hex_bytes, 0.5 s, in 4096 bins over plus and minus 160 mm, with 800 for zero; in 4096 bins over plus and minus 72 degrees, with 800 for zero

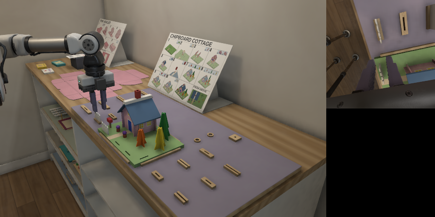R -226 383 853, 0 100 -1, 82 0 58, 22. Base. Camera 481, 0 42 91, 100 1 0

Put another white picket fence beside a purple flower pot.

96384B8E9800800800CBB800800800
